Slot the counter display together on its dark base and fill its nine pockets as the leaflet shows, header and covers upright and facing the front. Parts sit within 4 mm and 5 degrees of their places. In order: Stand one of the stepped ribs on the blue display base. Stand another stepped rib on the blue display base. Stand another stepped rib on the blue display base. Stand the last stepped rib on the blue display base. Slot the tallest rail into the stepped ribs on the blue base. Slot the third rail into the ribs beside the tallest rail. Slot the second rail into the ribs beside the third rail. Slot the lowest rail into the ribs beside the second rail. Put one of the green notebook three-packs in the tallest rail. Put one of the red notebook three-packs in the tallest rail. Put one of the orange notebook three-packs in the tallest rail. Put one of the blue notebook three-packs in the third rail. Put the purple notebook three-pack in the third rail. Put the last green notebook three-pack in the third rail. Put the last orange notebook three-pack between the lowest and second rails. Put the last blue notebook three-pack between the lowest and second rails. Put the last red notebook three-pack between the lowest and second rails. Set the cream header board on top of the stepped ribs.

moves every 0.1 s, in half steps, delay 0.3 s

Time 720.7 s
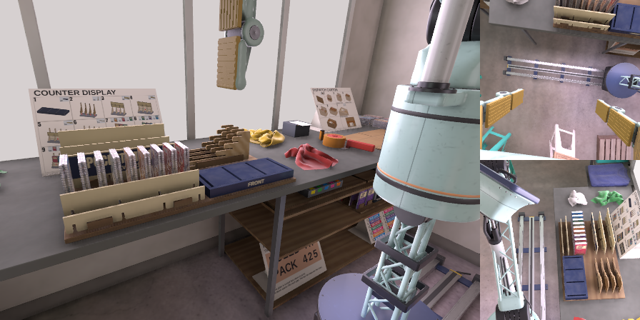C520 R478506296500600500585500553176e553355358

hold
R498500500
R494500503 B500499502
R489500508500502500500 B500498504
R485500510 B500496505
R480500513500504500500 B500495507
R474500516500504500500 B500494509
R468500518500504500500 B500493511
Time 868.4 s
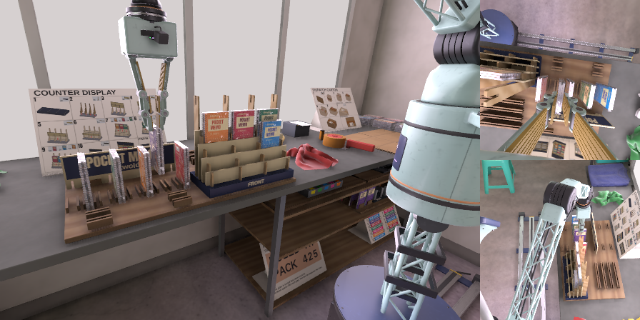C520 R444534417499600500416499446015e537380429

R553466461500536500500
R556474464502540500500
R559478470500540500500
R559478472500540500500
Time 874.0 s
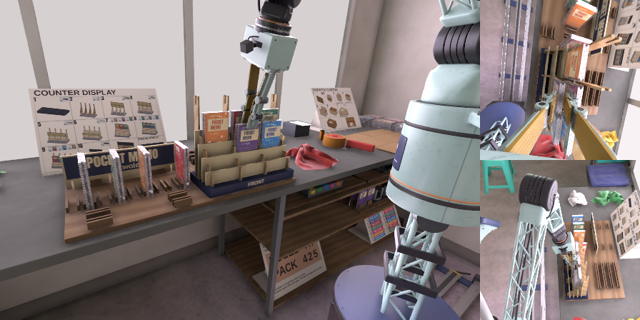C520 R509535436484595525448470580020e570347425

R458476439499472492503
R439502436499464490500
R435510438497462490500
R432512447497460492500
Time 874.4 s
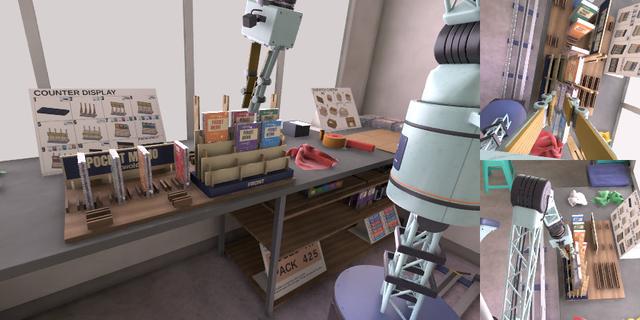C520 R508523429483596523441472576023e580340425

R427516453497460492500
R426518457495460495500
R425520466495460495500
R424522472495460495500
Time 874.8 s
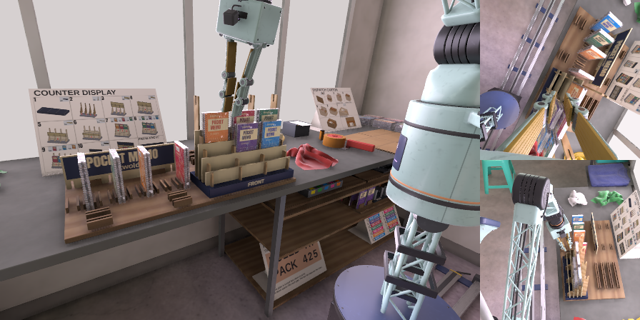C520 R494525417485597518421477557023e573345420

R420524476495460495500
R419526481495460495500
R417526485496460497500
R416526487496462497500
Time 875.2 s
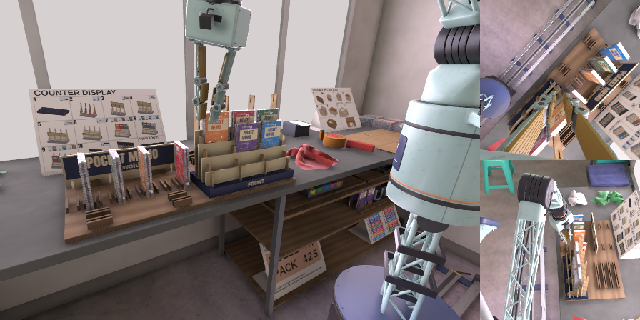C520 R479529409487598513407484533023e564353418

R414526491496462497500
R414528491496460497500
R412528494496460497500
R413528496496462497500
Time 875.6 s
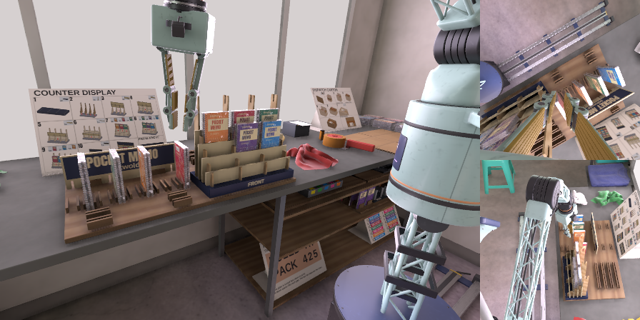C520 R461534406491599508401490506023e552364418

R411528496497462496500
R410526494497460496500
R410526494497462496500
R419524497496466497500
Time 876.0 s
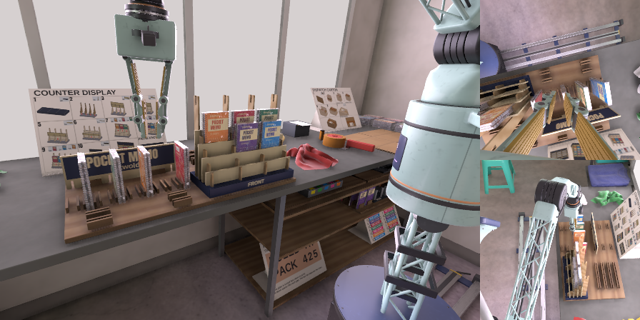C520 R443539404495600503403496478023e539378420

R433520495496472499500
R453512496498480502500
R471508498498488502500
R486502500499494504500
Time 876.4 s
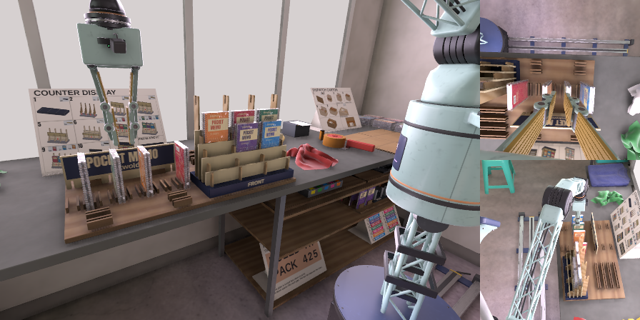C520 R426544403501600501412501453023e527397420

hold
hold
hold
R500510500
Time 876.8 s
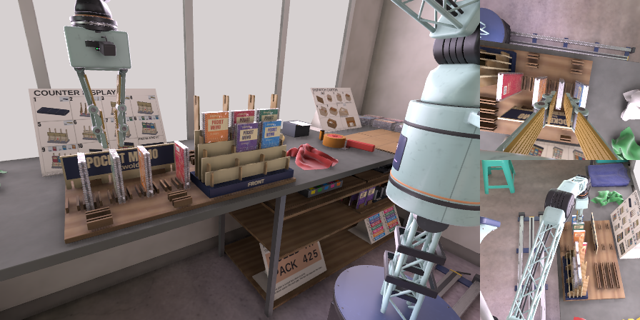C520 R421545402501600500416501446023e523405421

R500516498
R500528500
R500532500
R500528500
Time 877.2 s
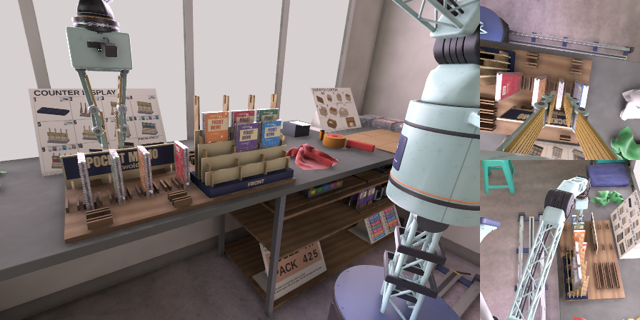C520 R421546402500600500416500446023e523404421

R498516500
R498506500
hold
R500500500502500500490
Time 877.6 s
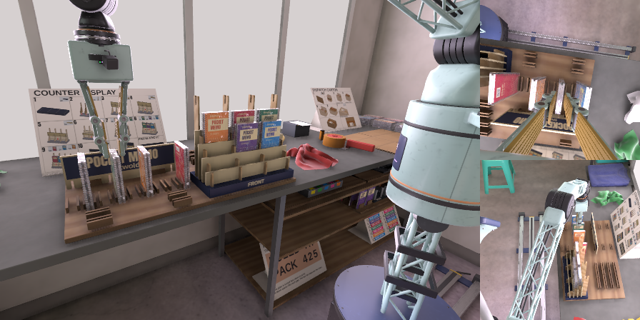C520 R421552402500600500416500446023e522408420

hold
hold
hold
R500498500
